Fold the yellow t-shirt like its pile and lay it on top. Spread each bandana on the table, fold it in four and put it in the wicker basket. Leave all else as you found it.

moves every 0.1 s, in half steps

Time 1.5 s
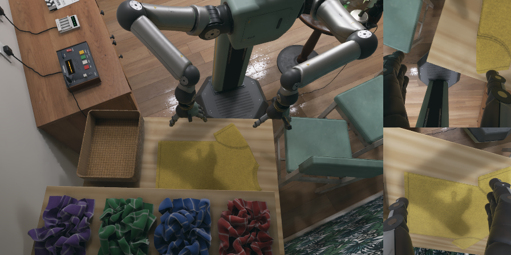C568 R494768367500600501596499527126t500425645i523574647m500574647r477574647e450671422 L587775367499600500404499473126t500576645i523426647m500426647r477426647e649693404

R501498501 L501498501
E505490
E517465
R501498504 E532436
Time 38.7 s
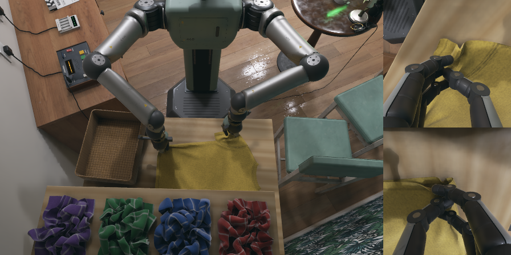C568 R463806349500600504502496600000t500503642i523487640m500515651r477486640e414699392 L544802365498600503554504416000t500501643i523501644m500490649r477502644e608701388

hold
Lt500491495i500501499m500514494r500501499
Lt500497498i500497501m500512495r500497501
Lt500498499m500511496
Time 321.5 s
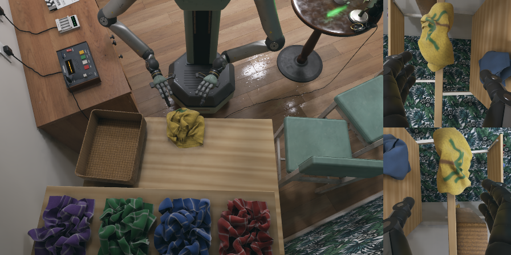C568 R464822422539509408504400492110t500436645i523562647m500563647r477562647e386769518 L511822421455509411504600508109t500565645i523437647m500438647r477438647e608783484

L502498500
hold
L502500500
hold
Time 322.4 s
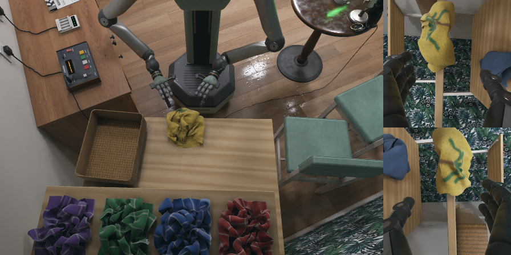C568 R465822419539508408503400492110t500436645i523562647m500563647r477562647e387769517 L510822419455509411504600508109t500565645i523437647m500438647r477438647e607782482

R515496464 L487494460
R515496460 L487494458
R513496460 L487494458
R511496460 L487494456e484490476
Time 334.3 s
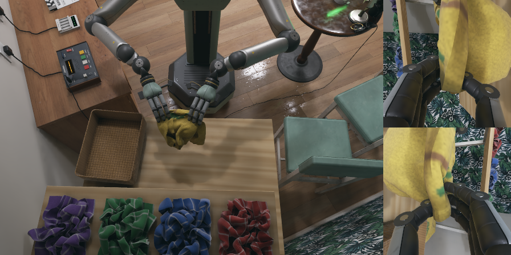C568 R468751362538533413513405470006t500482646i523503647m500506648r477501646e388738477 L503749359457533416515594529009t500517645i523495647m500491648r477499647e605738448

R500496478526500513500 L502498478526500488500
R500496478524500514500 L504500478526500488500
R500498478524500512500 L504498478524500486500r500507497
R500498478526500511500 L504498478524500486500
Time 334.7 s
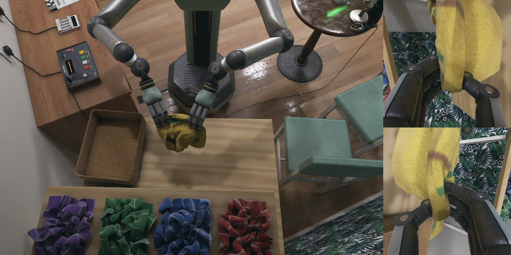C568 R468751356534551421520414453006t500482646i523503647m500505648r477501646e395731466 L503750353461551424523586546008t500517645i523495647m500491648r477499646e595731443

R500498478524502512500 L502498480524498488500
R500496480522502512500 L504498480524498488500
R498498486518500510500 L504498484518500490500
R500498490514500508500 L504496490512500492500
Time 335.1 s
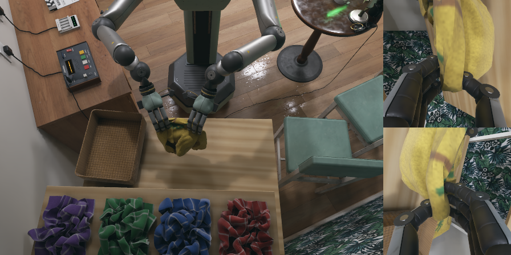C568 R468752351530568433527426438006t500482646i523503647m500505648r477501646e405723457 L503751348467568435530573561008t500517645i523495647m500491648r477500646e584722439

R500498496 L504498496
L504498500502500498500
hold
hold
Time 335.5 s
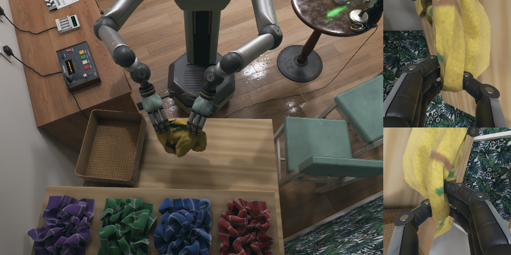C568 R468752350528570435528429435006t500482646i523503647m500505648r477501646e407722455 L502751348468571437531571563008t500517645i523495647m500491648r477500646e581720438

hold
hold
hold
hold
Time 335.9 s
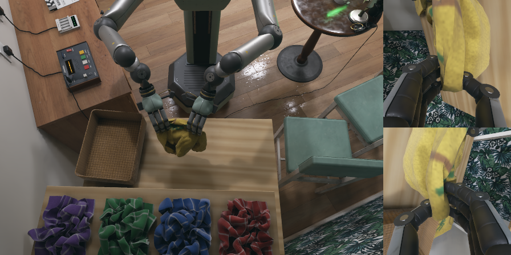C568 R468752350528570435528429435006t500482646i523503647m500505648r477501646e407722455 L502751348468571437531571563008t500517645i523495647m500491648r477500646e581720438

hold
hold
hold
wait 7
R498504502 L506504500
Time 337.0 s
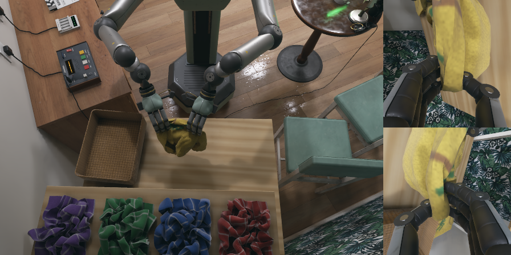C568 R468752350528570435528429435006t500482646i523503647m500505648r477501646e407722455 L502751348468571437531571563008t500517645i523495647m500491648r477500646e581720438

R498512500 L506512500498500500500
R500520498498500500500 L506520498496500500500
R500524498496500500500 L506526498496500500500
R498530500496500500500 L504532498496500500500
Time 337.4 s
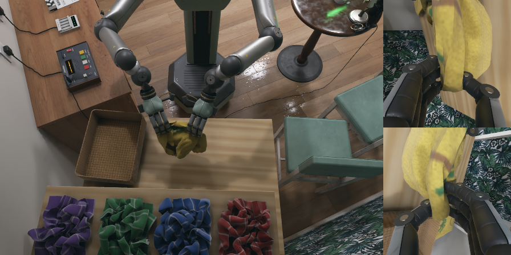C568 R468756349529569434527428436006t500482646i523503647m500505648r477501646e407724456 L502756347468570436531572562008t500517645i523495647m500491648r477500646e582723439

R498534500496500498500 L504534500494500500500
R498538502494500498500 L504536502494500502500
R498540504492500498500e486526514 L506538502494500502500
R500538512490500496500 L506540510490500504500
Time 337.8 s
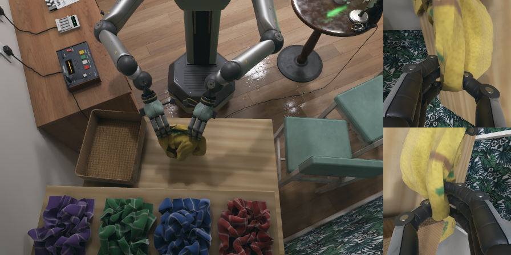C568 R468765350530566431526425439006t500482646i523503647m500505648r477501646e404730458 L502764347467566433529575559008t500517645i523495647m500491648r477500646e585729440

R500536520488498496500 L504536520488500506500e536534513
R501534532488498496500 L505534532488502504500e542536517
R499532538488500494500 L505532538486502504500e542542521
R501532540486500494500 L505534540486500506500e540542523
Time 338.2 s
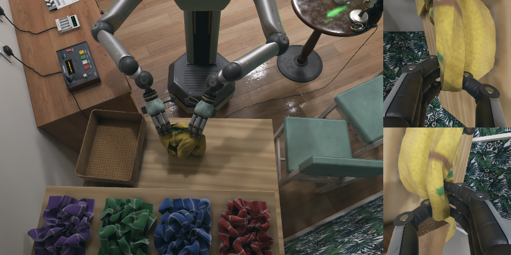C568 R468772356532559426523419446006t500482646i523503647m500505648r477501646e397737466 L503771353464559427526581552008t500517645i523495647m500491648r477500646e594738444

R501530538486500494500 L505530538488500506500
R501528538488500494500 L503530538488500506500
R501528538488498496500 L503528538488500506500
R501526540488500496500 L505528540488500504500
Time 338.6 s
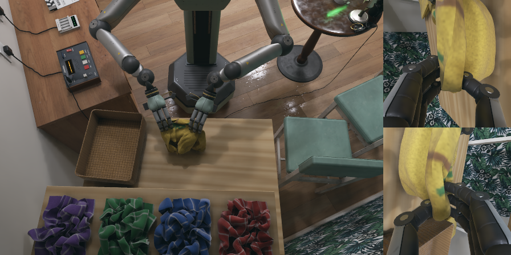C568 R468778363534551421520414453006t500482646i523503647m500506648r477501646e391743475 L503777360462551423523586545008t500517645i523495647m500491648r477499647e601745449

R501526540488500494500 L505526540488502504500
R503526540488500494500 L505526540490502506500
R501526538488500494500 L503526540490500506500
R501526536490498496500 L503526538488500506500e520512516
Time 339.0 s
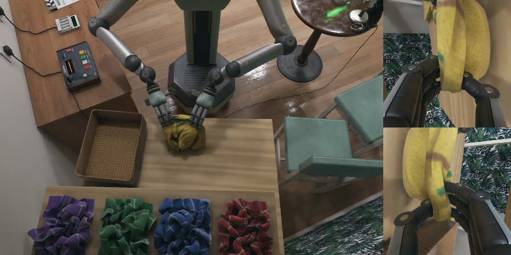C568 R469784371536543417517410461006t500482645i523503647m500506648r477501646e387748484 L503783368460543419519590539008t500517645i523495647m500491648r477499647e607750453

R501528536490498496500 L503528538488500506500
R503526536488500494500 L503526536488500506500
R503528536488500494500 L503528536488500506500
R503528534488500494500e496516524 L503530534490500506500
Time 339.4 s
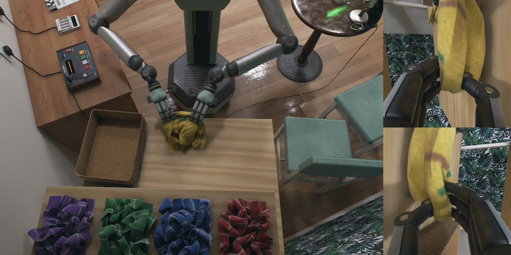C568 R469790379538535414513406468006t500482645i523503647m500506648r477501646e385752491 L504789376458535416515594531008t500517645i523495647m500491648r477499647e611753457

R501528534488500494500 L503530534490500504500
R501528534488500496500 L503528534488500504500
R501530532488500496500 L503528534488500506500
R503528532488500494500 L503528534488500506500
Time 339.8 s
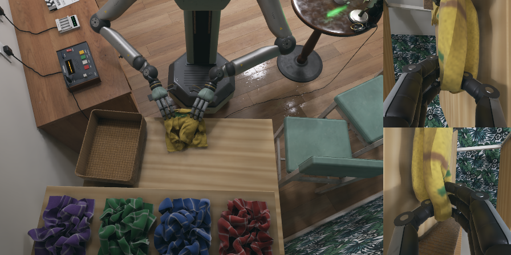C568 R469796385538527412511404475006t500483645i523503647m500506648r477501646e384756496 L504795382457528414512596525008t500516645i523495647m500491648r477499647e610758460

R503528534488500494500 L503530532488500506500
R501526530490500496500 L503526530488500506500
R500524526490500496500 L503524528490500504500e486524510
R502522522490500496500 L500522524492500504500e486520506
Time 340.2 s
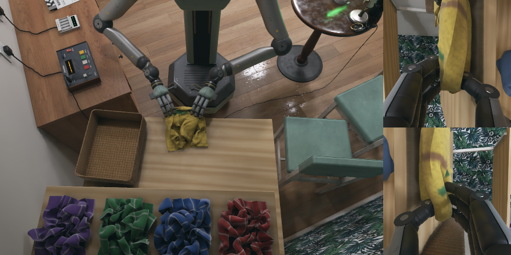C568 R469803392539518410507402484006t500483645i523503647m500506649r477501646e385761501 L504802389456518412508598516008t500516645i523495647m500490648r477499647e608764463

R502518520492500496500 L500518520492500504500
R500514516 L502512516
R500508510496502498500 L502508512496500502500
hold
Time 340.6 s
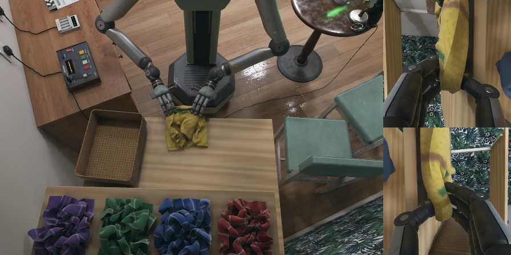C568 R469806394539514409505401487006t500483645i523503647m500507649r477501646e387764503 L504805392456514412507599513008t500516645i523495647m500490649r477499647e607768465

hold
hold
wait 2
R502504508 L502506506498500500500
R500512512498500500500 L502514512496500502500
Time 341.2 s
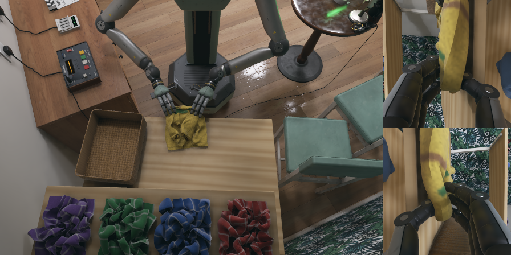C568 R469806395539514409505401487006t500483645i523503647m500507649r477501646e387765503 L504805392456514411506599512008t500516645i523495647m500490649r477499647e606769465

R500520514496500500500 L502518514
R500522514496500498500 L500520516496500502500
R502522516496500498500 L500522516
R502520516496500498500 L502522516496500502500
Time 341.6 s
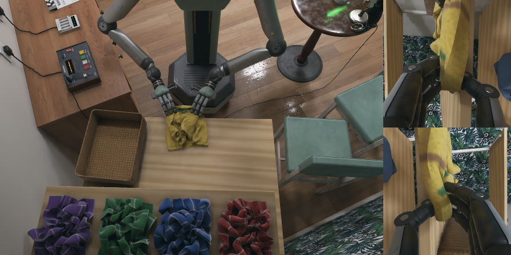C568 R469811398539511409504401490006t500483645i523503647m500507649r477501646e389768505 L504810395455511411505599510008t500516645i523495647m500490649r477499647e604772468

R500520514496500500500 L502518514
R500514510496500500500 L500516512498500502500
R502508506 L502508506498500500500
R502502504 Le496498496
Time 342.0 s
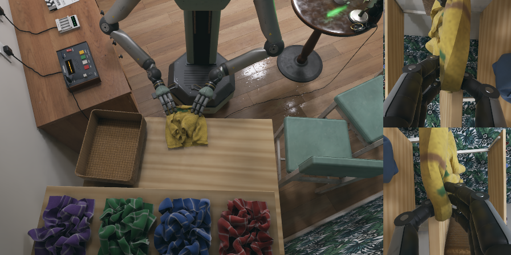C568 R469815400539509408504400492006t500483645i523503647m500507649r477501646e390770506 L504813397455509411504600508008t500516645i523495647m500490649r477499647e603775470

hold
hold
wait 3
R500500502t500509496i500500498m500495496r500501499
Rt500496499i500515500m500511498r500517501
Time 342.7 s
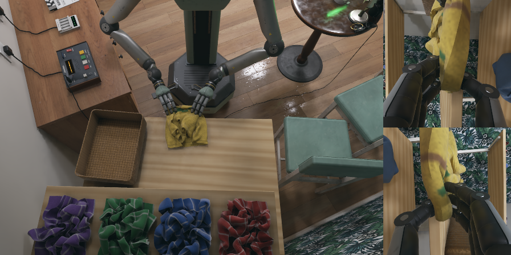C568 R469815400539509408504400492007t500483645i523504647m500508648r477503646e390770506 L504814397455509411504600508008t500516645i523495647m500490649r477499647e603774469

R500500504t500485500i500522500m500524499r500526501
R500500504t500481501i500526500m500521499
R500500502t500483500i500520500m500520499r500520500
R500500502t500491500m500510499
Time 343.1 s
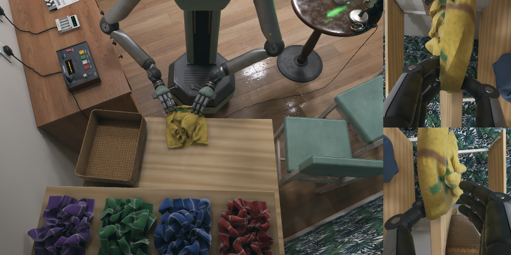C568 R469815400539509408504400492042t500469645i523528647m500528647r477526647e390770506 L504813397455509411504600508008t500516645i523495647m500490649r477499647e603774469

R500500504m500505500
R500500504m500501500
R500500502
R500502502
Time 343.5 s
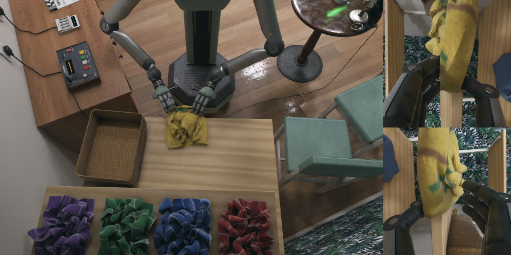C568 R469816401539509408504400492050t500465645i523533647m500533647r477533647e390770507 L504813397455509411504600508008t500516645i523495647m500490649r477499647e603774469

Re500498494
R502500504
R500500504
hold
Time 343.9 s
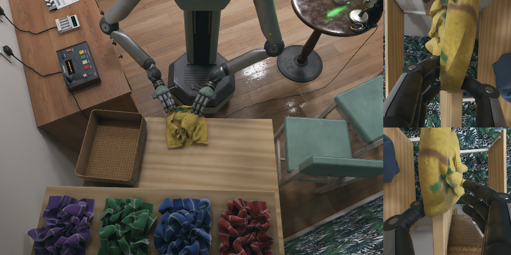C568 R469816401539509408504400492050t500465645i523533647m500533647r477533647e390770506 L504814397455509411504600508008t500516645i523495647m500490649r477499647e603774469

R500500506
R496500514
R491498528
R483494544
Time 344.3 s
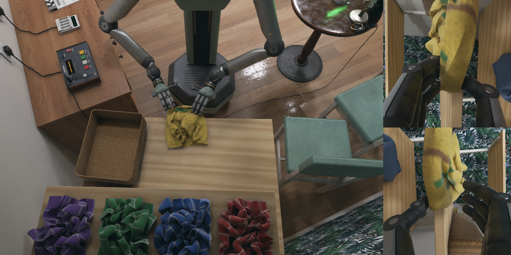C568 R467816405539509408504400492050t500465645i523533647m500533647r477533647e389769508 L504814397455509411504600508008t500516645i523495647m500490649r477499647e603774469

R479492554
R479486550
R483480540
R488472524504502500500
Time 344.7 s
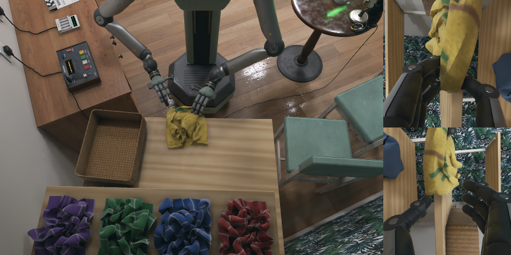C568 R463814415539509408504400492050t500465645i523533647m500533647r477533647e383764514 L504813397455509411504600508008t500516645i523495647m500490649r477499647e603774469

R496462508508504502500
R500444496510506504500
R500430490512506506500
R500426490512506506500e476452486
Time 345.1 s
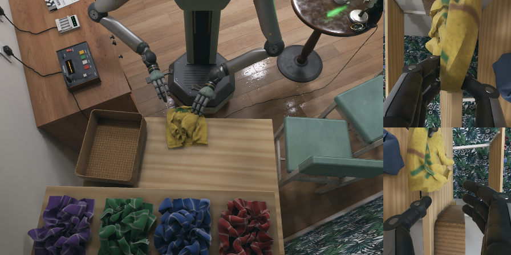C568 R462800414535518408506402483050t500465645i523533647m500533647r477533647e379756515 L504813397455509411504600508008t500516645i523495647m500490649r477499647e603774469

R500426488512506506500
R502436484514506504500
R504446482514508504500
R506456482516508506500
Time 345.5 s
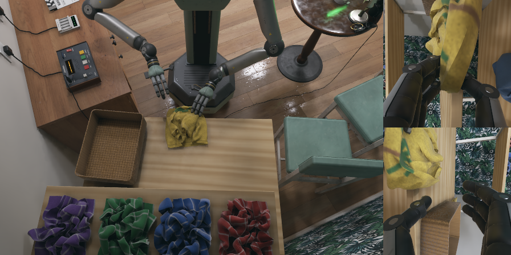C568 R462788410529529409508404472050t500465645i523533647m500533647r477533647e375748512 L504813397455509411504600508008t500516645i523495647m500490649r477499647e603775469

R508460480520508506500
R509464474520510506500
R511468472520510506500
R513472472518508504500e513480444
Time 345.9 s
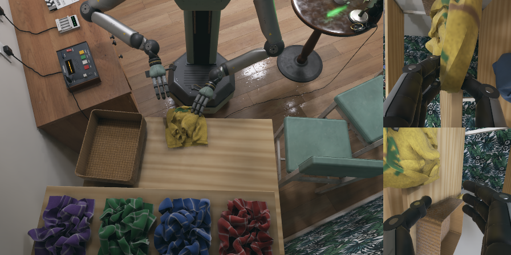C568 R464781404521543412509410458050t500465645i523533647m500533647r477533647e376744504 L504813397455509411504600508008t500516645i523495647m500490649r477499647e603775469

R513476470518508504500e521484432
R511482470518508506500e531494423
R509488470516508506500e537500423
R508492476514508504500
